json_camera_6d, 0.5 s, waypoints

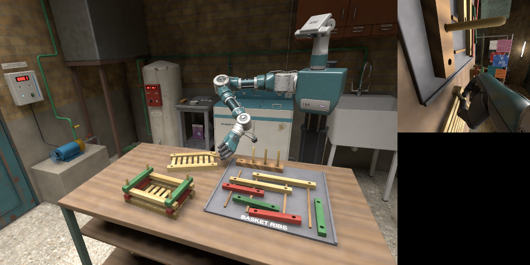R 102 125 1063, -68 65 34, -9 38 -92, 0, tips 18 35 107, 19 55 108, 6 44 66, -9 40 59, -20 37 56. Base. Camera 1427, -6 -92 -38
{"arm": {"position": [0.102, 0.125, 1.063], "rotation": [0.731, 0.652, 0.200, -0.089, 0.382, -0.920], "gripper": 0.000, "thumb": [0.018, 0.035, 0.107], "index": [0.019, 0.055, 0.108], "middle": [0.006, 0.044, 0.066], "ring": [-0.009, 0.040, 0.059], "little": [-0.020, 0.037, 0.056]}, "base": [0.000, 0.000, 0.000]}

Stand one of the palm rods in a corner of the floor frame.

{"arm": {"position": [0.098, 0.106, 1.052], "rotation": [0.878, 0.479, -0.013, -0.222, 0.382, -0.897], "gripper": 0.000, "thumb": [0.019, 0.041, 0.104], "index": [0.020, 0.050, 0.105], "middle": [0.006, 0.044, 0.066], "ring": [-0.010, 0.040, 0.059], "little": [-0.020, 0.037, 0.056]}, "base": [0.000, 0.000, 0.000]}
